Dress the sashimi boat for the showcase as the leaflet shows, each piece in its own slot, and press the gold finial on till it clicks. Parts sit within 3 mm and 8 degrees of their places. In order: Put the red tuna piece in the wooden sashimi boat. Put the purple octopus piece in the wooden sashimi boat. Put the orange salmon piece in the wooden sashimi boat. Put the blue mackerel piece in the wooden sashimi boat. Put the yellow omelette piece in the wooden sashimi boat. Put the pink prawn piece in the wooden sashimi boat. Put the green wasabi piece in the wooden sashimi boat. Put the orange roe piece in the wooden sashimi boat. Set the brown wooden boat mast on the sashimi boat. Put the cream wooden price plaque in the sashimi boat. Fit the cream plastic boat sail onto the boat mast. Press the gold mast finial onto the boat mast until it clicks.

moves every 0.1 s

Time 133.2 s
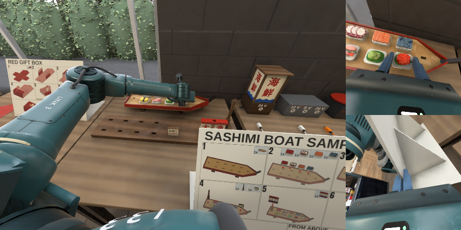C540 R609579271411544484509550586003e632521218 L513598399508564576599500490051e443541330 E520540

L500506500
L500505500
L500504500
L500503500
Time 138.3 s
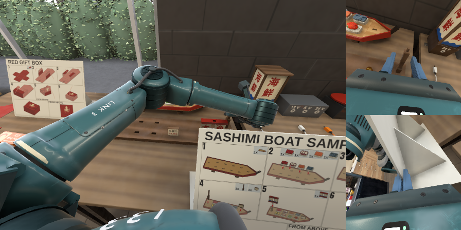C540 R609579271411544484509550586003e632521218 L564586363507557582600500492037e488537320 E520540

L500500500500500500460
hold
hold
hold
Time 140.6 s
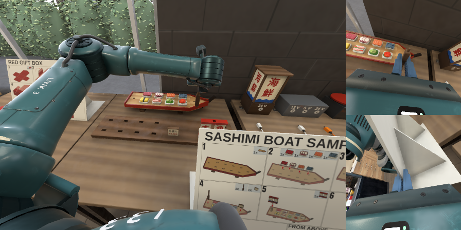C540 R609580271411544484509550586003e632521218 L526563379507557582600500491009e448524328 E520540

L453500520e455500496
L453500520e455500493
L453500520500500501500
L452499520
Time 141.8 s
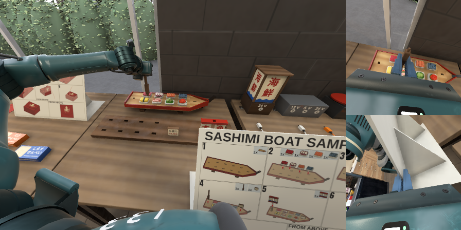C540 R609579271411544484509550586003e632521218 L464563404508557582599501490009e401530312 E520540

L464500515500500500500e486504489
L474500511
L484500507
L492500503500500500500
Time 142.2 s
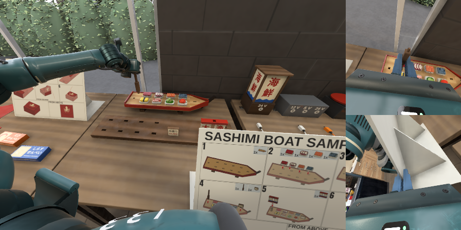C540 R609579271411544484509550586003e632521218 L452563409508557582599500490009e397532309 E520540

hold
hold
hold
hold
L493500505
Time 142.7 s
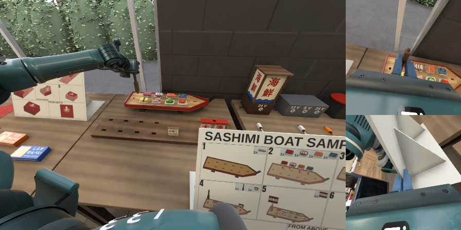C540 R609579271411544484509550586003e632521218 L451563409508556582599501490009e397532309 E520540

L486501510
L481504513
L480508512
L485514509
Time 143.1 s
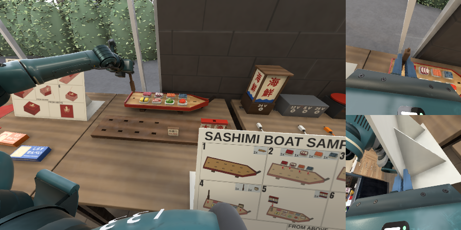C540 R609579271411544484509550586003e632521218 L443566414508557582599500490009e396533308 E520540

L492518505
L498517502
L500514500
L500507500
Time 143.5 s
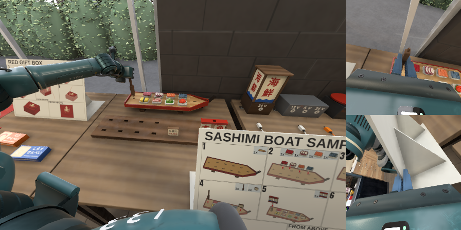C540 R609579271411544484509550586003e632521218 L442573415508556582599501490009e396535308 E520540

hold
L500500500
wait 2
L500502500
L500505500
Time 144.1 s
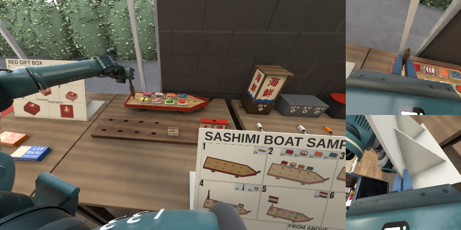C540 R609579271411544484509550586003e632521218 L442573415508556582599501490009e396535309 E520540

L500506500
L500505500
L500504500
L500505500
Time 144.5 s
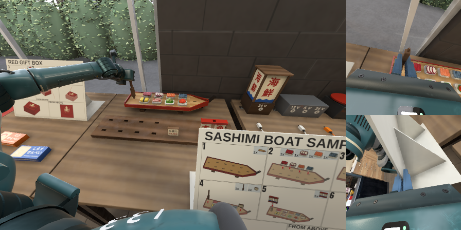C540 R609579271411544484509550586003e632521218 L442575415508556582599501490009e396536309 E520540

L500506500
L500507500
L500505500
L500503500
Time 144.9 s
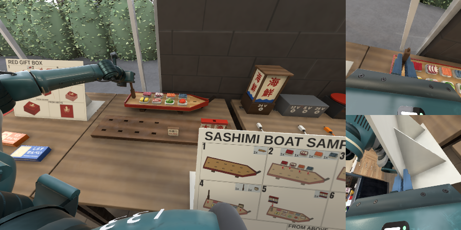C540 R609579271411544484509550586003e632521218 L442578415508557582599501490009e396537309 E520540

Le501498501
hold
hold
hold
L500500500500500500521
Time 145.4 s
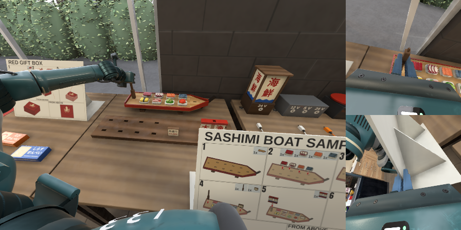C540 R609580271411544484509550586003e632521218 L442578415508557582599501490009e396537309 E520540

hold
hold
hold
hold
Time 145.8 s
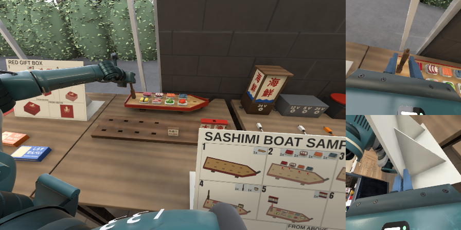C540 R609580271411544484509550586003e632521218 L442578415508557582599501490030e396537309 E520540

hold
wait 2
L499496492
L498492483
L498487474
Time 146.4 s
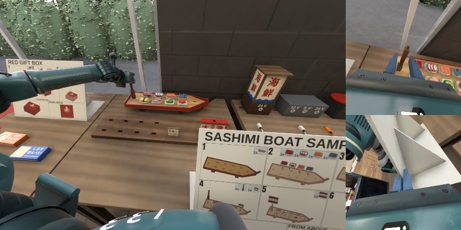C540 R609580271411544484509550586003e632521218 L442577411508557582599501490030e394537307 E520540

L499485468500500500538
L507489465
L517498465499500500500
L528505466
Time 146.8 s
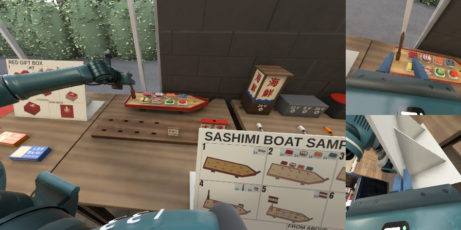C540 R609580271411544484509550586003e632521218 L445573397508557582599501490054e388537300 E520540

L536511466498499500500e506497507
L539514467e511495513
L539513467498500500500
L538514466497500500500
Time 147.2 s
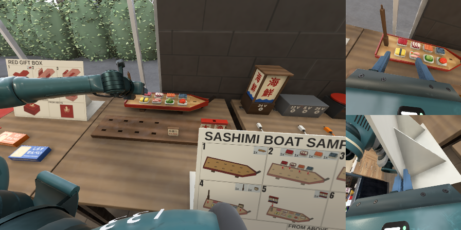C540 R609580271411544484509550586003e632521218 L462578382507559581600501491068e391536304 E520540

L538513466
L539513466498500500500
L540513466498500500500e530496525
L540513467498500500500e535496526
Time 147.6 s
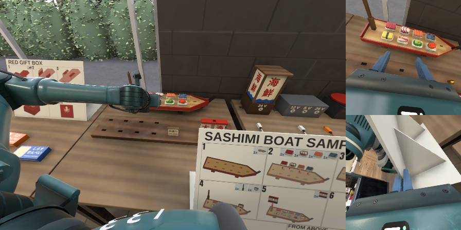C540 R609580271411544484509550586003e632521218 L478583368507561579600500491068e402536314 E520540

L539513467498500500500e538499525
L537513467498500500500
L535514468498500500500
L529516474498500500500
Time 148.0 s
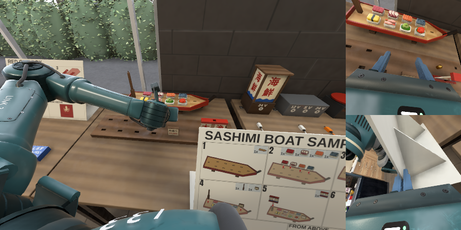C540 R609579271411544484509550586003e632521218 L495588354507563577600500491068e419536324 E520540

L522519482
L513518490
L505515496
L501509499e504501501
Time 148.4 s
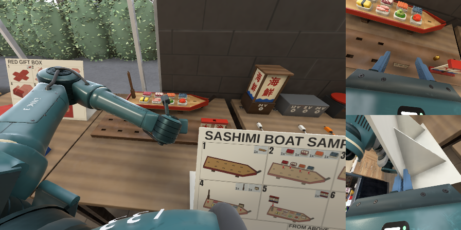C540 R609579271411544484509550586003e632521218 L501595349507564577600500491068e428541327 E520540

Le501499501
hold
hold
hold
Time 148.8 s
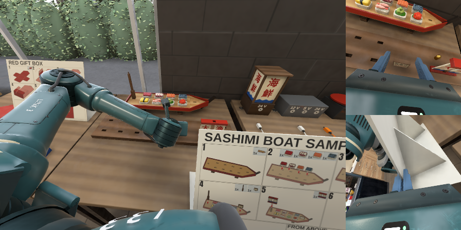C540 R609580271411543484509550586003e632521218 L501598348507564577600500491068e428542327 E520540

L500505501
L501512502
L501517502
L501517501
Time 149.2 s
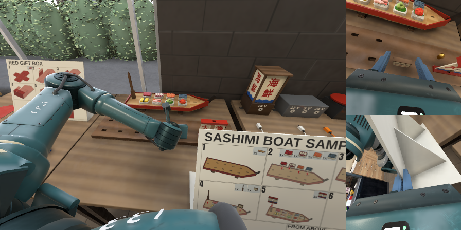C540 R609580271411544484509550586003e632521218 L501603349507564577600500491068e429544327 E520540

L500515500
L500511499
L500506500
hold
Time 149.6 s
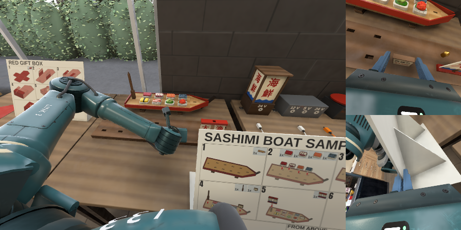C540 R609580271411544484509550586003e632521218 L501607349507564577600500491068e430547327 E520540

L500500500
L500500500500499500470
hold
hold
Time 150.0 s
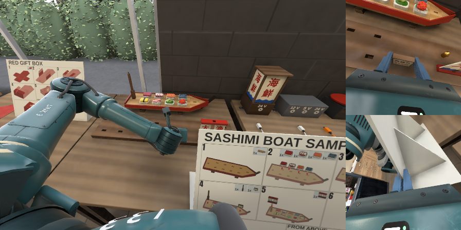C540 R609580271411544484509550586003e632521218 L501607349506564577600500492051e430547327 E520540

hold
hold
hold
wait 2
L500490500e499490501
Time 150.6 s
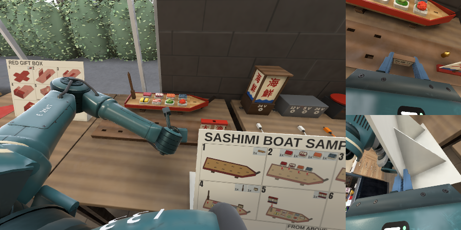C540 R609580271411544484509550586003e632521218 L501607349506564577600500492049e430547327 E520540

L500479500
L500470500
L500466501
L503466505
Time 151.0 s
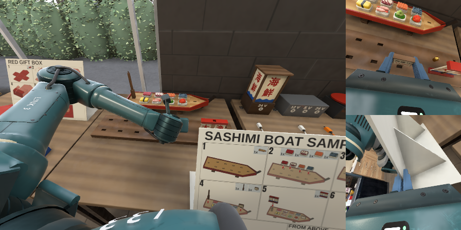C540 R609579271411544484509550586003e632521218 L502593350506564577600500492049e428540327 E520540

L507468511
L514475523e505485501
L520484533500501500500e512488502
L525492540
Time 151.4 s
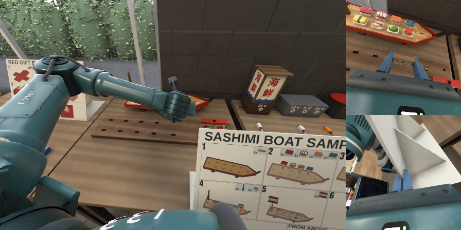C540 R609580271411544484509550586003e632521218 L508584361506564576600500491049e431534327 E520540

L528497545
L529500547500501500500
L528500546
L526500542e529503503
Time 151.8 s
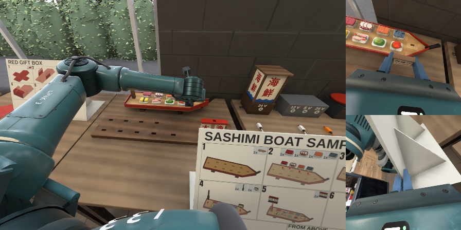C540 R609580271411544484509550586003e632521218 L520583381507565576600501491049e442535329 E520540

L524500538e526500501
L517501527
L511500517
L505500508
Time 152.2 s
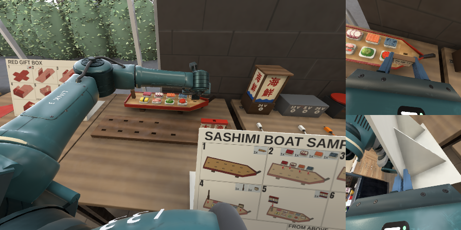C540 R609579271411544484509550586003e632521218 L526583391507564576600500491049e451536330 E520540

hold
hold
hold
hold
L503500507
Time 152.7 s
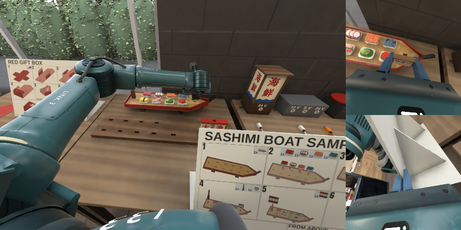C540 R609579271411544484509550586003e632521218 L527583392507564576600500490049e452536330 E520540

L506500516
L509501523
L509501525
L508505523
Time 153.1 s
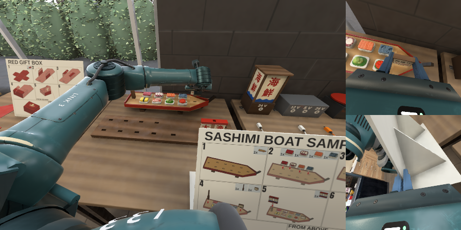C540 R609579271411544484509550586003e632521218 L530584401507564576600500491049e458538329 E520540

L507511518
L505516511
L502518505
L500517502
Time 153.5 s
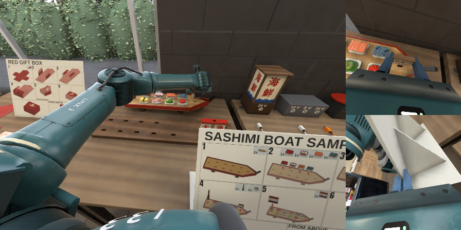C540 R609579271411544484509550586003e632521218 L532591406507564576600501490049e463542329 E520540

L500513500
L500508499
hold
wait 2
L500501500
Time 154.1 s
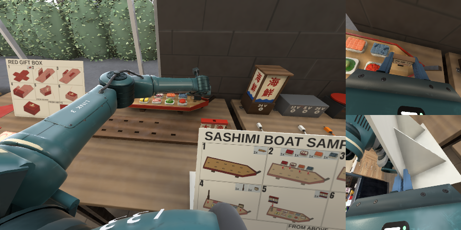C540 R609579271411544484509550586003e632521218 L532594406507564576600501490049e463544329 E520540

L500503500
L500505500
L500505500
L500505500
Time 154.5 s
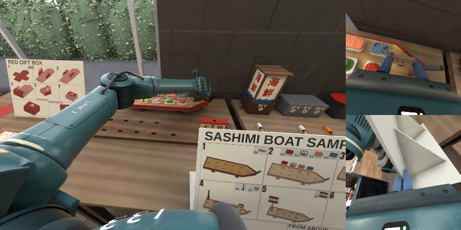C540 R609579271411544484509550586003e632521218 L532595406507564576600500490049e463545329 E520540

L500504500
L500504500
L500505501
L500505500
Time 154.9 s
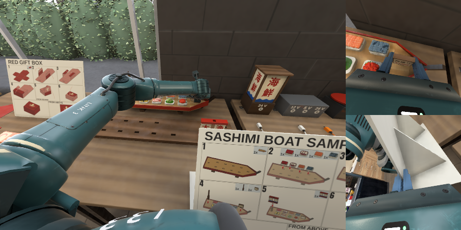C540 R609579271411544484509550586003e632521218 L532597406507564576600501490049e464546328 E520540

L500505500
hold
hold
L500501501500500500511
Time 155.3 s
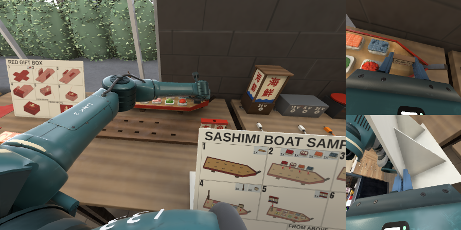C540 R609579271411544484509550586003e632521218 L532598406507564577600501490049e464546328 E520540

hold
hold
hold
hold
hold
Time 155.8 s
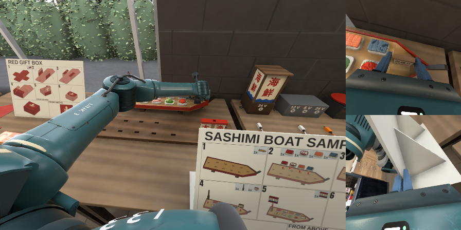C540 R609579271411544484509550586003e632521218 L532599406507564577600501490060e464547328 E520540

L500491499
L500482499
L500471499
L501467495499501500540
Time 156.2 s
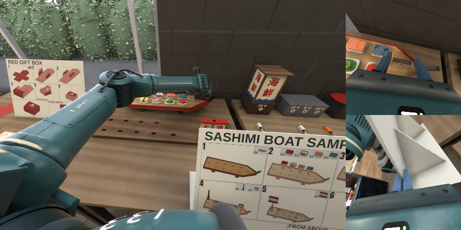C540 R609579271411544484509550586003e632521218 L532590405507564576600500490060e463543329 E520540

L502471482497500500540
L504481468495500501540e492481500
L507488456493500501539
L508493451492499501500
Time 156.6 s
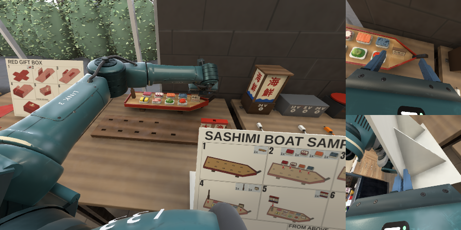C540 R609579271411544484509550586003e632521218 L534581390507570571599500490093e460535329 E520540

L508495449492499501500
L508496448492499501500
L508495448492500501500
L509495448492500501500
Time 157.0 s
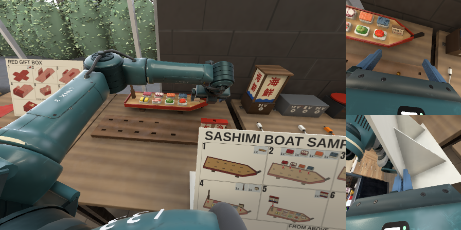C540 R609579271411544484509550586003e632521218 L538579368506578563600500490110e460532329 E520540

L509495448492499501500
L508496450492499501500
L506502459493500501500
L505509470495500501500
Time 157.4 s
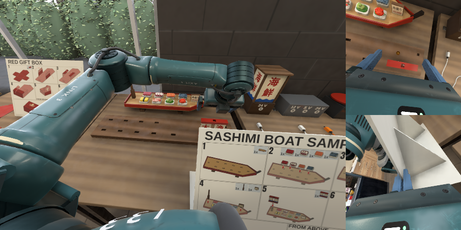C540 R609579271411544484509550586003e632521218 L541579349505584555600500491110e464531328 E520540

L504514482497500500500
L502514492
L500509498499500500500
hold
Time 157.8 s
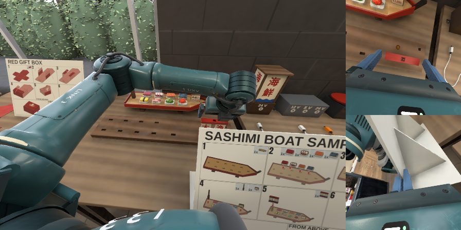C540 R609579271411544484509550586003e632521218 L542583346505585553600500491110e466533328 E520540

L500500500
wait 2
L501506501
L502512503
L502516502
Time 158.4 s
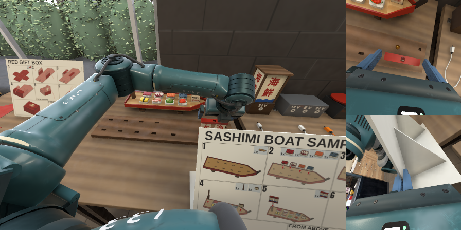C540 R609579271411544484509550586003e632521218 L542585347505585553600500491110e466534328 E520540

L501516501
L500514500e502504500
L500511500
L500506500
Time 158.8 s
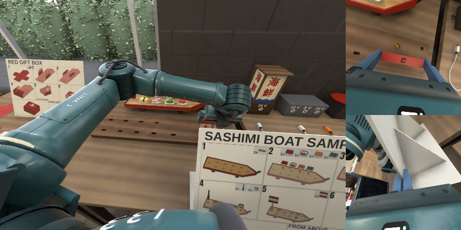C540 R609579271411544484509550586003e632521218 L543592347504585553600500491110e467537328 E520540

hold
hold
L500500500500500500482
hold
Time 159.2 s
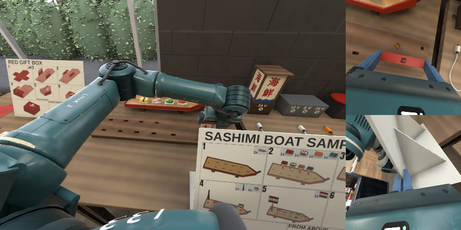C540 R609579271411543484509550586003e632521218 L543592347505585553600500491104e467537328 E520540

hold
hold
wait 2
L500491500
L500480500
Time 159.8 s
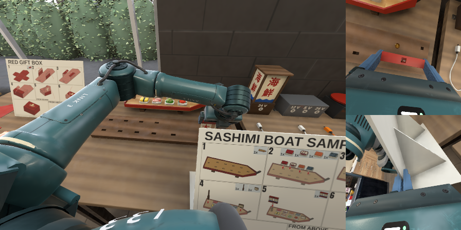C540 R609579271411543484509550586003e632521218 L543591347504585553600500491103e467537328 E520540

L499470500
L499466500
L499464500
L496465502
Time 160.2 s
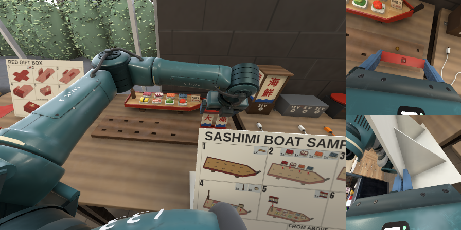C540 R609579271411544484509550586003e632521218 L542577347505585553600500491103e466530327 E520540

L488468507
L479473513
L468480520
L459484525
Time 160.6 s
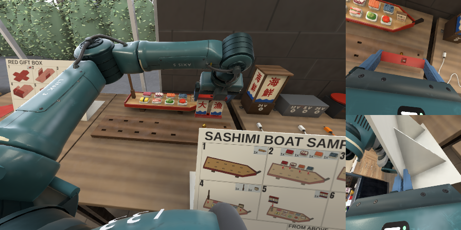C540 R609579271411543484509550586003e631521218 L534565352505585553600500491103e457525328 E520540

L455487528
L455488528
L455487527e460498496
L455487527e460496493
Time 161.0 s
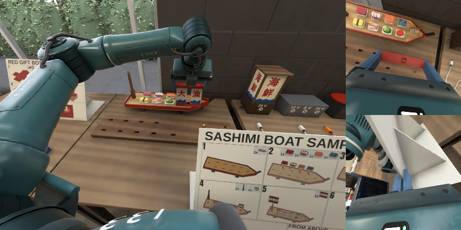C540 R609579271411543484509550586003e632521218 L514560364505585553600500491103e438524327 E520540

L454487528
L454487528
L455486528
L455486528
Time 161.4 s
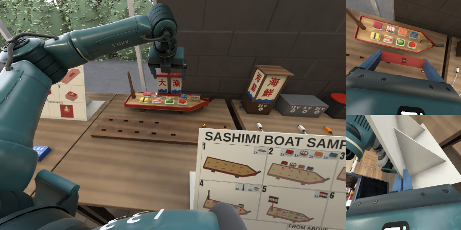C540 R609579271411543484509550586003e632521218 L494554376505585553600500491103e423525323 E520540

L455487528
L454487528500500501500
L455487527
L455487528
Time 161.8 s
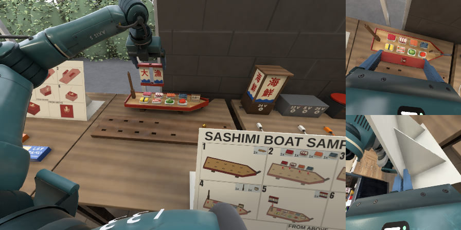C540 R609579271411543484509550586003e632521218 L475549388505585553600501490103e413526319 E520540

L455487528
L456487527
L459487525
L465489522
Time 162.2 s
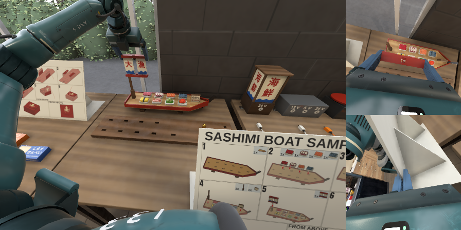C540 R609579271411544484509550586003e632521218 L456543399505585553600501490103e410526317 E520540

L474492516
L484495510e499496498
L492498505
L497499501500500500500
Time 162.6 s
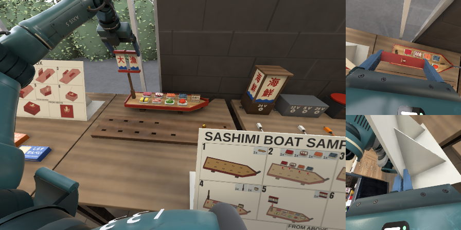C540 R609580271411544484509550586003e632521218 L448541404504585553600501491103e409525317 E520540

L500500500
hold
hold
L497500505
